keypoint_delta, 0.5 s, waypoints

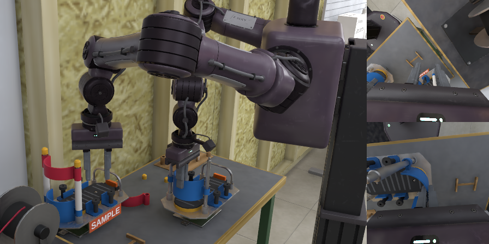R 27 608 1158, 0 100 0, -54 1 -84, 3. L -173 483 944, 0 100 1, -98 0 -22, 32. Base. Camera 760, 2 34 94, 100 -5 0

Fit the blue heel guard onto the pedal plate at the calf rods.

R501539500496499496501499504 L500500500501500500501500500 B500500500
